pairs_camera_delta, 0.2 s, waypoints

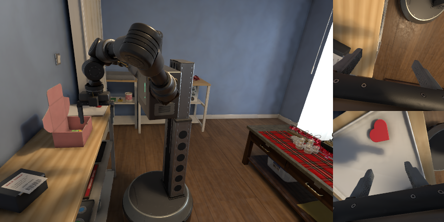R -582 -84 1485, -5 93 36, 100 6 -2, 69. L -290 39 764, -5 93 36, 99 0 16, 110. Base. Camera 569, 5 -93 -36

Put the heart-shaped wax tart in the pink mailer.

R: position x=-5 y=-10 z=+50 rotation rx=+0.3 ry=+0.3 rz=+0.3 | L: position x=+1 y=+0 z=+0 rotation rx=+0.0 ry=+0.4 rz=-0.2 | base forward=+0 left=+0 turn_left=+0.1
